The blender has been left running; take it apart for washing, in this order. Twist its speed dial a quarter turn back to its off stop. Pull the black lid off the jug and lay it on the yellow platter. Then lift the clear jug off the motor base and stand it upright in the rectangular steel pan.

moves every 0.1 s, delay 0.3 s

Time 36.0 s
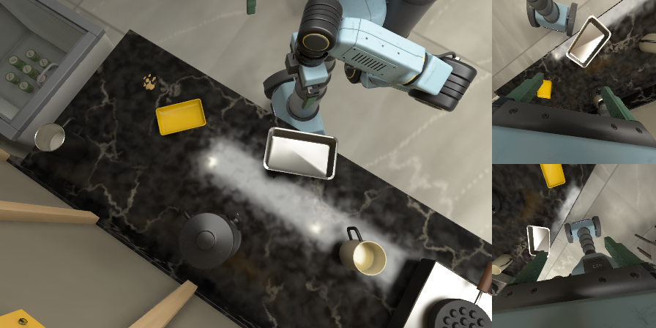C578 R497665396500600500479500598110e525648454 L528675337501600500521500402110e597647324

hold
R500498500 L500498500
R500493500e500493500 L500493500e500493500
R500487500e500485501 L500487500e500486500
R500481500e500481500 L500481500e500481500
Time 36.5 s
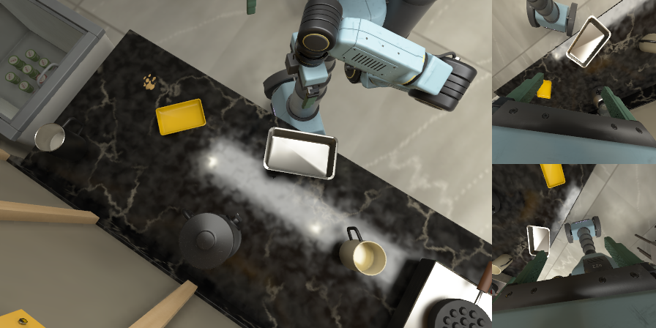C578 R497665396500600500479500598110e525648454 L528675337501600500521500402110e597647324

R500476500e503481495 L500476500e499479501
R500475499e507479494 L500474500e499478502
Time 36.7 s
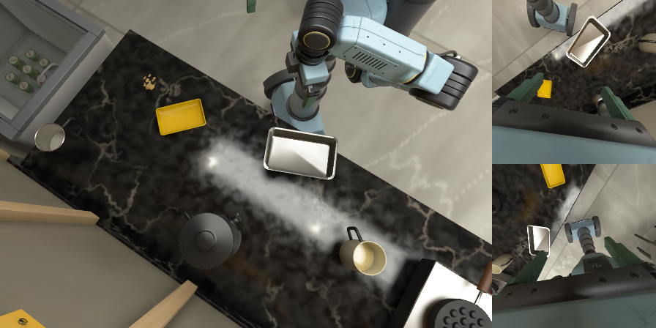C578 R497663396500600500479500598110e525647454 L528672337501600500521500402110e597646324

R500477499e504478498 L500478500e500479501
R500478500e501478500 L500479500e500479500
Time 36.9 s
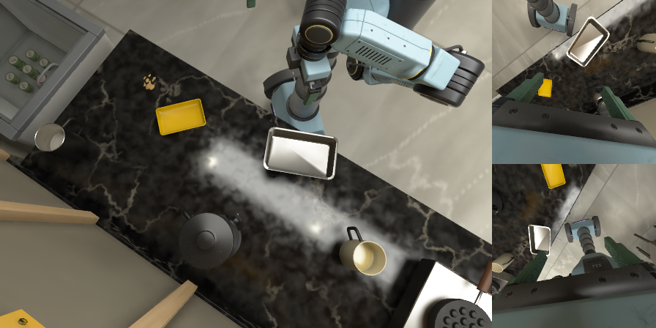C578 R497659396500600500479500598110e525643454 L528669337501600500521500402110e597642324

R500479501e500478501 L500479500e500479500
R500479500e500479501 L500479500e500479500
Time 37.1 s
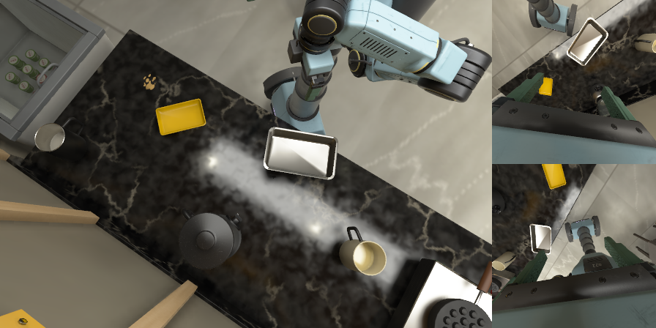C578 R497653396500600500479500598110e527638452 L528662337500600500521500402110e597637324

R500478500e501478500 L500478500e500479500
R500479500e499479501 L500479500e500479500
